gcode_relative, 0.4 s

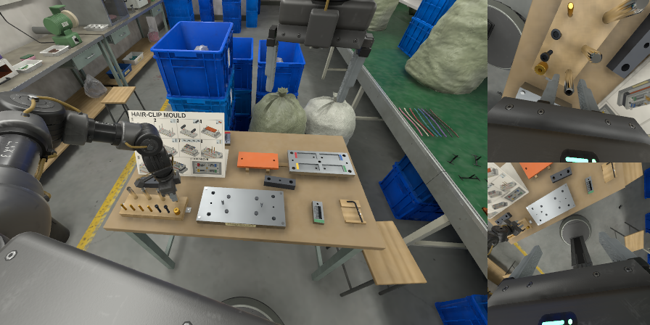R 457 13 588, 0 0 -100, 0 -100 0, 110. L 447 413 79, 0 0 -100, 84 54 0, 36. Base. Camera 125 22 757, 63 19 -75, 29 -96 0

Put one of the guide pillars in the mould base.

T2 G91 G1 X0.2 Y0.3 Z0.5 A0.1 B-0.2 C0.0 S0.0
